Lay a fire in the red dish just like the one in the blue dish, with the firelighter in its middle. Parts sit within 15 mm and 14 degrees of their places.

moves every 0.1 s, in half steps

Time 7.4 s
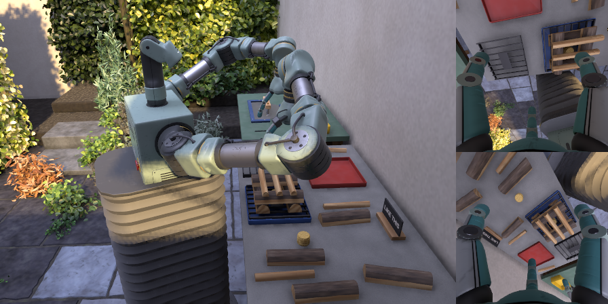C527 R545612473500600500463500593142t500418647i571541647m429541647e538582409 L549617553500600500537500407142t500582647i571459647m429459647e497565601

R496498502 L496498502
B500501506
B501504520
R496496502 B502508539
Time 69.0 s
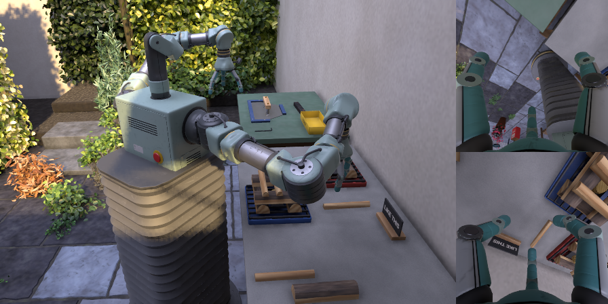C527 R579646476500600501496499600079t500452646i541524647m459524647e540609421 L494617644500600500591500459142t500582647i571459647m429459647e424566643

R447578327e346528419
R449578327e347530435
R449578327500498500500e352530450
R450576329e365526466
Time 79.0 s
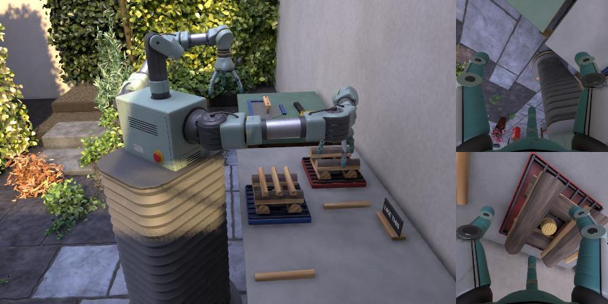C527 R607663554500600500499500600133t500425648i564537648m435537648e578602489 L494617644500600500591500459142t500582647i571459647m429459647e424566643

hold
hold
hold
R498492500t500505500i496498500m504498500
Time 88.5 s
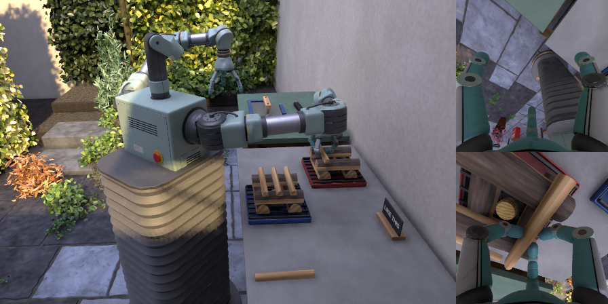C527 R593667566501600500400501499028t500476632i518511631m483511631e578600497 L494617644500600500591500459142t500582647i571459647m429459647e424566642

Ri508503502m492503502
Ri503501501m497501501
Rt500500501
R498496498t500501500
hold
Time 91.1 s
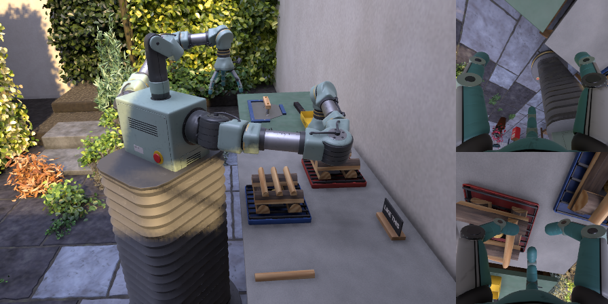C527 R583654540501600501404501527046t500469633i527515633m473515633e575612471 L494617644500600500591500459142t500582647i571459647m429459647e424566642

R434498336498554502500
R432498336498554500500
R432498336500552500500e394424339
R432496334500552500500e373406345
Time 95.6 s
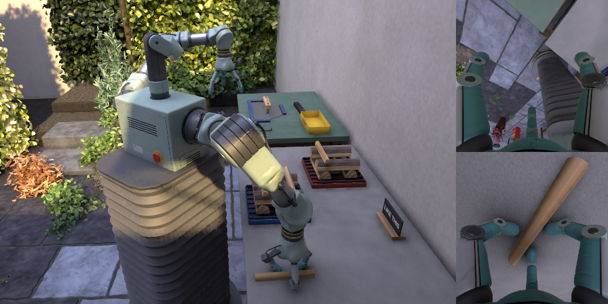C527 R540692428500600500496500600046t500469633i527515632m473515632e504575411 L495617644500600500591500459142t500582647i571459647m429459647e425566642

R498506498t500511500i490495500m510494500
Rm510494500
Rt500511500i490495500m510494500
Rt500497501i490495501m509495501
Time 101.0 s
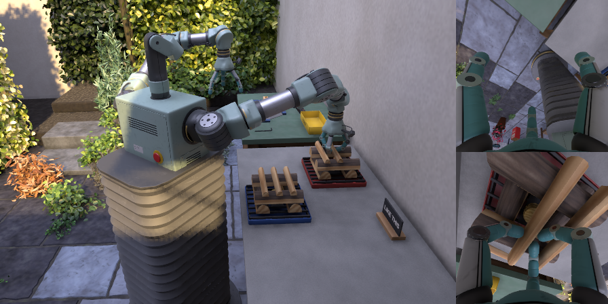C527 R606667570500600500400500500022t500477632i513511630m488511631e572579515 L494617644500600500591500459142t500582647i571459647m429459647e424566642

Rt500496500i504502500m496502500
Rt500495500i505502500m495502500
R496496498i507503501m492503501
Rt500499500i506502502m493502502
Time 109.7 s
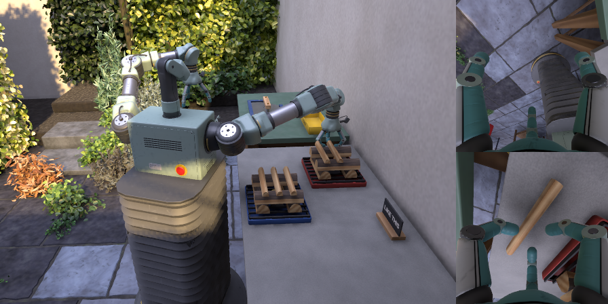C527 R617684617500600500488500401047t500469632i527516632m473516632e582604558 L453639670500600500600500495142t500582647i571459647m429459647e388588643

hold
hold
R496506498500502500500
R496514498500504500500
R494528498502506502500
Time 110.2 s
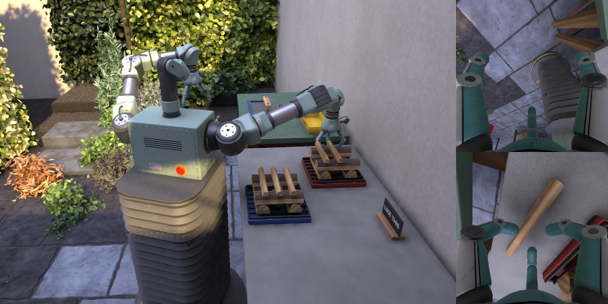C527 R617685617500600500487500401047t500469632i527516632m473516632e582605558 L453639670500600500600500495142t500582647i571459647m429459647e388588643

R496536498502508500500
R496538498
R496536498500504500500
R496524498
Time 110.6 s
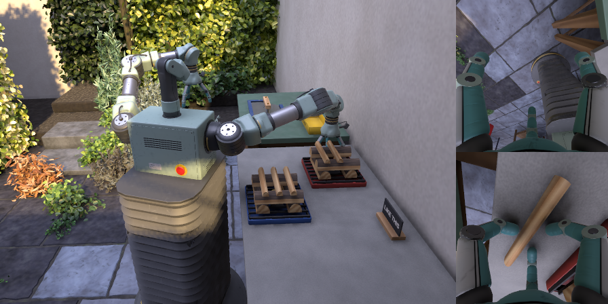C527 R617692617500600500484500401047t500469632i527516632m473516632e583608559 L453639670500600500600500495142t500582647i571459647m429459647e388588643

R496514498t500503500i497498500m503498500
Rt500511501i490494501m510494501
R498508498
Rt500512501i491494501m509494501
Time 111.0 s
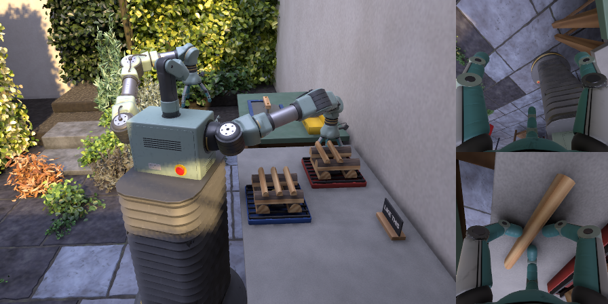C527 R617693617500600501484501401031t500477632i521512632m480512632e583609560 L453639669500600500600500495142t500582647i571459647m429459647e388588643

Rt500506500i490494500m510494500
Rt500498499i499499499m501498499
Rt500500497i497497497m503497497
Rt500503496i496496495m504496495
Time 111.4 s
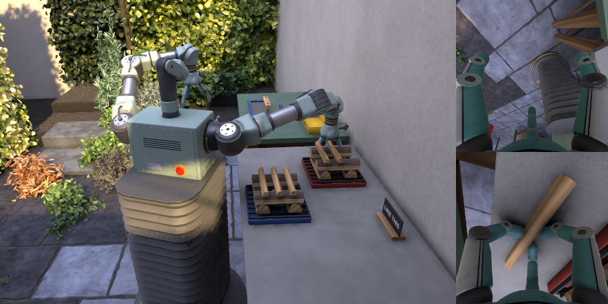C527 R617693617500600501484501401026t500477632i517511632m483511632e583609560 L453639670500600500600500495142t500582647i571459647m429459647e388588643

Rt500503498
Rt500505499i495496498m505495498
hold
R500490496
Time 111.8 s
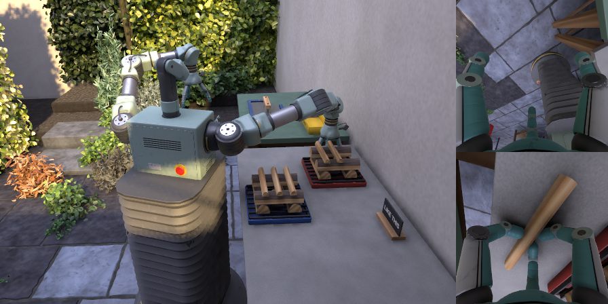C527 R617693617500600501484501401024t500477631i514511631m485511631e583609560 L453639670500600500600500495142t500582647i571459647m429459647e388588643

R500472494
R499442488500506500500
R497408480500514500500
R497386454500534500500
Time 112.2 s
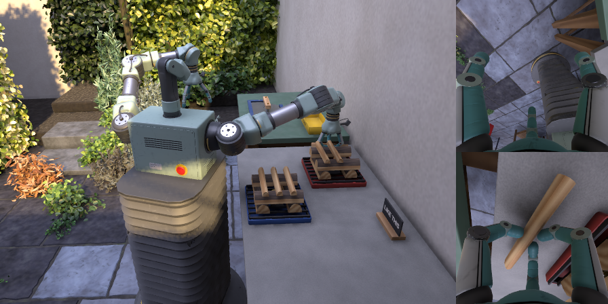C527 R617684615500600501479500402022t500477632i513510630m486510631e583605557 L454639670500600500600500495142t500582647i571459647m429459647e388588643

R497374428500552500500
R499374402498572500500e501440404
R500378384498586500500e500446388
R501394376498594500500
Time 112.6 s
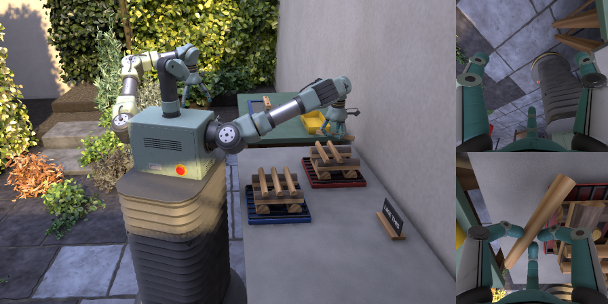C527 R617664600500600501442500418022t500477632i513510630m486510631e583594541 L453639670500600500600500495142t500582647i571459647m429459647e388588643

R501412372498596500500
R499442372498596500500
R499466376498594500500
R500488384498588500500
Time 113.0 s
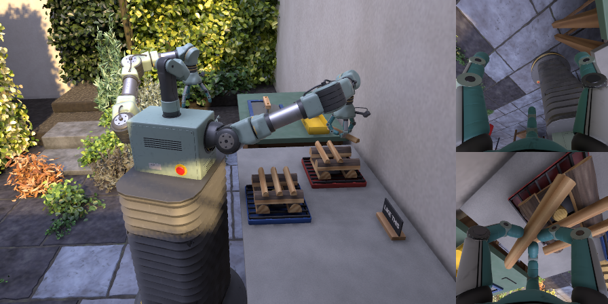C527 R618655580500600501408500460022t500477632i513510630m486510631e582591520 L453639670500600500600500495142t500582647i571459647m429459647e388588643

R501500396498578500500
R500516416498564500500
R499532436498548500500
R497542460498530500500
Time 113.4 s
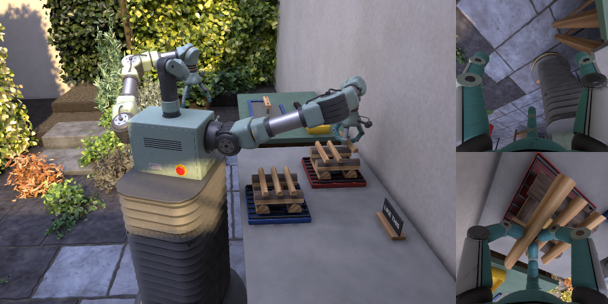C527 R618657567500600501400500492022t500477632i513510630m486510631e581594506 L453639670500600500600500495142t500582647i571459647m429459647e388588643

R496546476498516500500
R497536488
R498524494
hold
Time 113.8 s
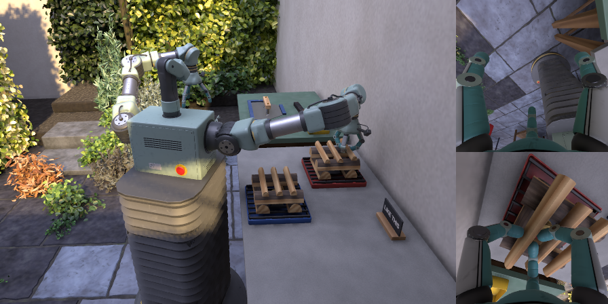C527 R618664564500600500400500499022t500477632i513510630m486510631e582598504 L453639670500600500600500495142t500582647i571459647m429459647e388588643

R496502498
hold
hold
hold
R496500500
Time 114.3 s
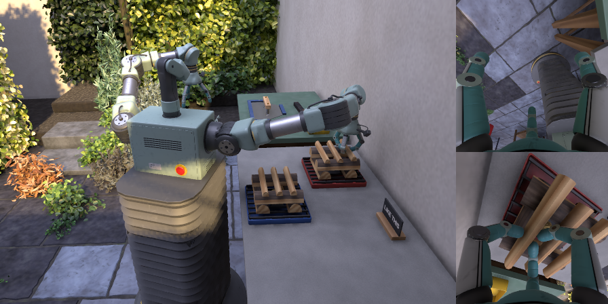C527 R618665564500600500400500499022t500477632i513510630m486510631e582599504 L453639670500600500600500495142t500582647i571459647m429459647e388588643

R496504504
R496510506
R496512506
R496510504
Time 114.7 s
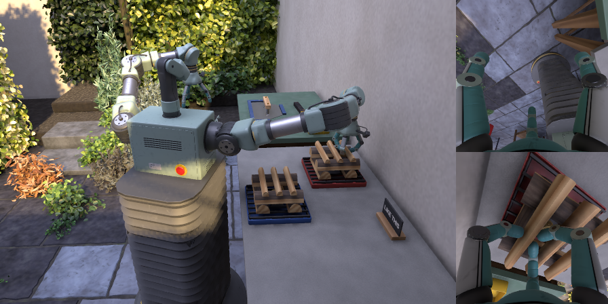C527 R618667566500600500400500499022t500477632i513510630m486510631e583600504 L453639670500600500600500495142t500582647i571459647m429459647e388588643

R496506502
Rt500503498i502498499m499498498
Rt500499500i507501502m494501501
R496500498500498500500t500496500i510503502m490503502
Rt500495501i511504503m490504503
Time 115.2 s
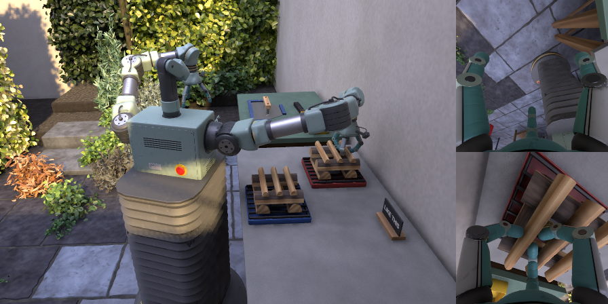C527 R618668566500600500400500499028t500475632i518511631m482511631e583601505 L453639670500600500600500495142t500582647i571459647m429459647e388588643

Rm492503502
R498496496t500499500i503501501m497501501
Rm499500500
hold
hold
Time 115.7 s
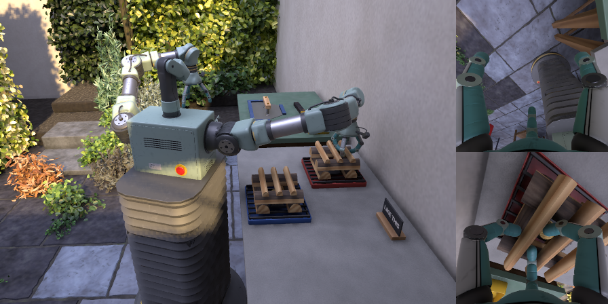C527 R618668566500600500400500498039t500473632i524514633m476514633e583601505 L453639670500600500600500495142t500582647i571459647m429459647e388588643

R496494498
R496484498
R494468496t500496500i503502500m497502500e496492500
R483440493t500492505i510506509m490506509
R471418488t500483513i514508512m486508512
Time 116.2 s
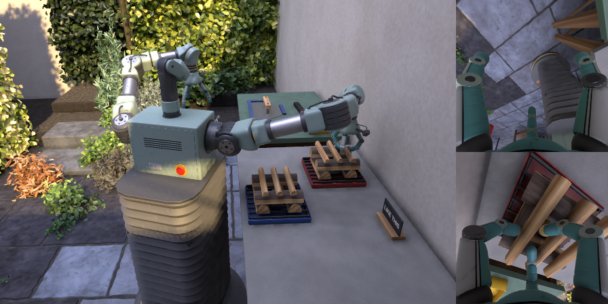C527 R618665566500600500400500498042t500471633i525514633m475514633e582599504 L453639670500600500600500495142t500582647i571459647m429459647e388588643

R449398482t500475513i520512511m480512511
R430388477i516509506m484509506
R416384472
R408388469
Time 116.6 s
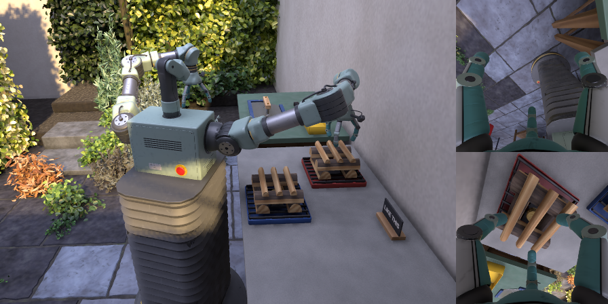C527 R608647563500600500400500498092t500445647i547527646m453527646e576588499 L453639670500600500600500495142t500582647i571459647m429459647e388588643

R410402470
R418420472
R432448477
R447474482
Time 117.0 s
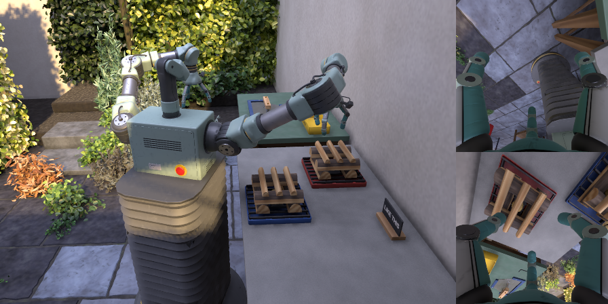C527 R596633559501600500400501498095t500444646i548527646m452527646e567579493 L453639670500600500600500495142t500582647i571459647m429459647e389588643

R463496487e497508484
R475506492e505514490
R488506495e508512495
Re504504502
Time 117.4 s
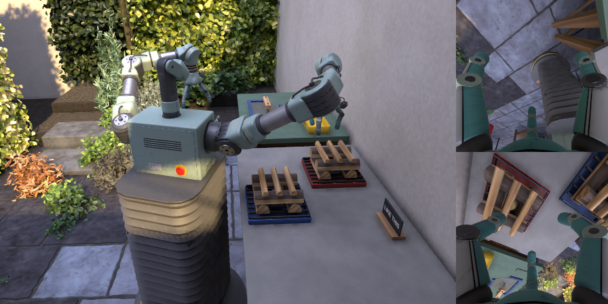C527 R590633557500600500400500498095t500444646i548527646m452527646e567581490 L453639670500600500600500495142t500582647i571459647m429459647e389588643

hold
hold
hold
hold
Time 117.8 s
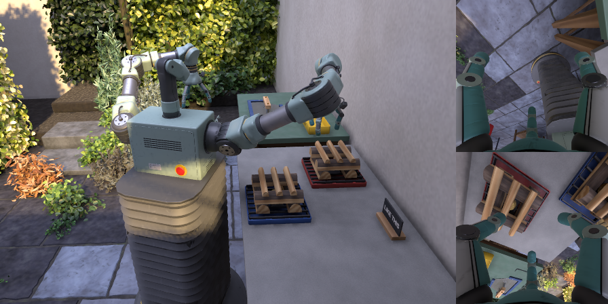C527 R590633557500600500400500498095t500444646i548527646m452527646e567581490 L453639670500600500600500495142t500582647i571459647m429459647e389588643

hold
hold
hold
hold
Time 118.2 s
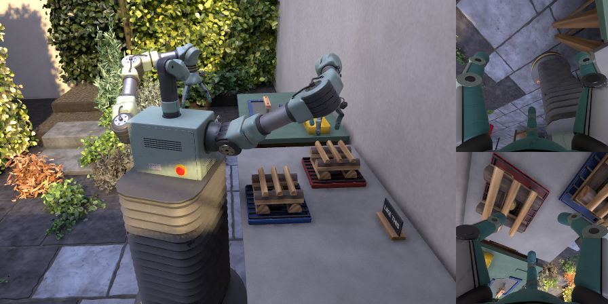C527 R590633557500600500400500498095t500444646i548527646m452527646e567581490 L453639670500600500600500495142t500582647i571459647m429459647e389588643

hold
hold
hold
hold
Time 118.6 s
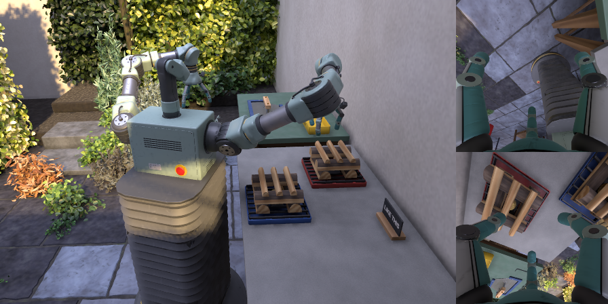C527 R590633557500600500400500498095t500444646i548527646m452527646e567581490 L453639670500600500600500495142t500582647i571459647m429459647e389588643

done
